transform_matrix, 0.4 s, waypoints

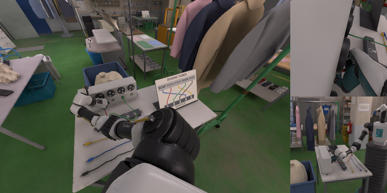R 545 -422 883, 32 -17 -93, -74 -66 -13, 1, tips 16 36 105, 18 57 107, 6 45 63, -10 43 56, -22 41 51. Base. Head -67 45. Camera 26 -78 1514, 27 -65 -71, -92 -39 1
matrix: 0.591 -0.739 0.323 0.545 -0.731 -0.660 -0.174 -0.422 0.342 -0.133 -0.930 0.883; gripper: 0.001; thumb: 0.016 0.036 0.105; index: 0.018 0.057 0.107; middle: 0.006 0.045 0.063; ring: -0.010 0.043 0.056; little: -0.022 0.041 0.051
base: 0.000 0.000 0.000
head: -1.169 0.780

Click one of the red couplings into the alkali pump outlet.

matrix: 0.565 -0.760 0.320 0.554 -0.752 -0.635 -0.179 -0.425 0.339 -0.140 -0.930 0.885; gripper: 0.000; thumb: 0.020 0.056 0.092; index: 0.024 0.036 0.093; middle: 0.006 0.044 0.064; ring: -0.011 0.043 0.055; little: -0.021 0.041 0.051
